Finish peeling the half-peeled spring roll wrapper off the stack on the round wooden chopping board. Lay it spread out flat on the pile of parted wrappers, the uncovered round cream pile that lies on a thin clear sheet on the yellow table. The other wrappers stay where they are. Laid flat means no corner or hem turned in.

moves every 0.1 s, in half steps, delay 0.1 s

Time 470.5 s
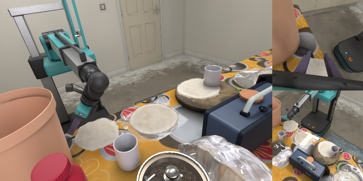C530 R419612382438578505507499600048e448555400

R500524500
R502520499
R500512500
hold
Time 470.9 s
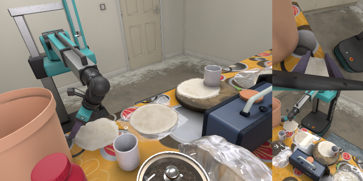C530 R419617383438578505507499600053e448559400

hold
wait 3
R502504499
R506512500
R508518500
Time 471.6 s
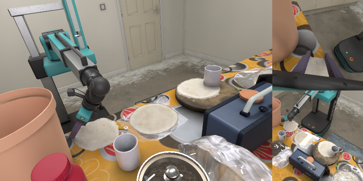C530 R418617383438578505507499600053e448559400

R504518499
R504524499
R504526499501500498500
R504528499
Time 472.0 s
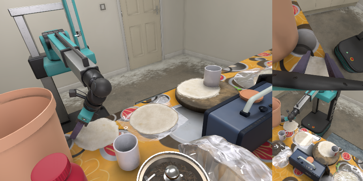C530 R419618383437578505507500600053e449561399

R502530499
hold
R504532499
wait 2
R504532499501500496505
R503532495500498494500
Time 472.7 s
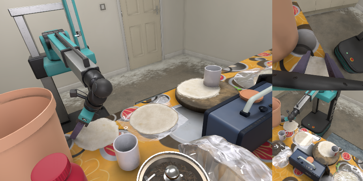C530 R419618383436577505507500600053e450561399

R504534493500496494509
R504534491500496494500
R504534493503496495505
R504534491500496494500
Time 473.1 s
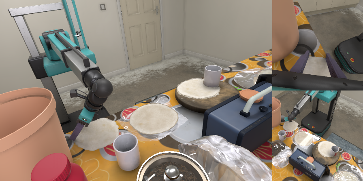C530 R419618382436577504506500600061e450561399

R504534491500496494506
R505534488500494494500
R503534489500496494506
R503536489500496494500
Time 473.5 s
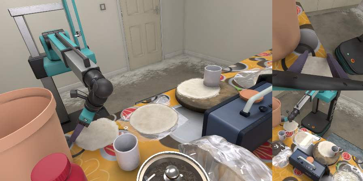C530 R420618381436577503504500600069e451561399

R503536489502496493507
R504536486
R503534489501496496500
hold
